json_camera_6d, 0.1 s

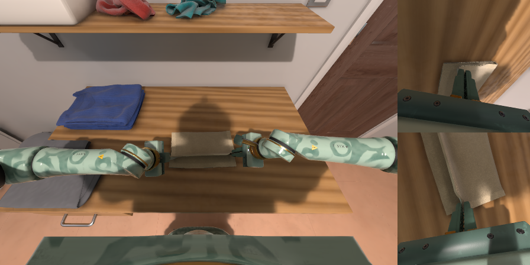R 145 82 571, -36 23 90, 5 -96 27, 4. L -126 94 566, 19 11 97, -6 -99 12, 2. Base. Head 0 54. Camera 1327, 0 -58 -81
{"right": {"position": [0.145, 0.082, 0.571], "rotation": [-0.931, -0.139, -0.338, 0.046, -0.963, 0.267], "gripper": 0.004}, "left": {"position": [-0.126, 0.094, 0.566], "rotation": [-0.979, 0.086, 0.186, -0.063, -0.990, 0.123], "gripper": 0.002}, "base": [0.000, 0.000, 0.000], "head": [-0.001, 0.948]}

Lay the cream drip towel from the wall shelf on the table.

{"right": {"position": [0.146, 0.101, 0.574], "rotation": [-0.927, -0.146, -0.345, 0.060, -0.967, 0.246], "gripper": 0.001}, "left": {"position": [-0.126, 0.114, 0.570], "rotation": [-0.979, 0.084, 0.184, -0.070, -0.994, 0.080], "gripper": 0.001}, "base": [0.000, 0.000, 0.000], "head": [-0.001, 0.948]}
